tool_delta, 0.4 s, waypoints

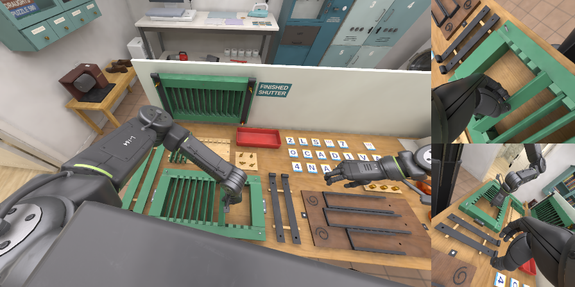R 397 457 162, 0 100 0, -97 0 26, 40, tips 13 13 104, 20 66 105, 5 66 105, -8 34 56, -18 33 50. L 39 635 153, -55 84 4, -83 -55 4, 2, tips 12 -33 104, 21 -47 105, 6 -48 105, -8 -35 48, -18 -34 43. Base. Camera 690, 0 82 57, 100 0 0

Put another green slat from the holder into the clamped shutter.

R500500500500500500501t500500500i500500500m500500500r500500500l500500500 L500504526500500500498t502487495i498506498m499506497r500500500l500500500 B500500500
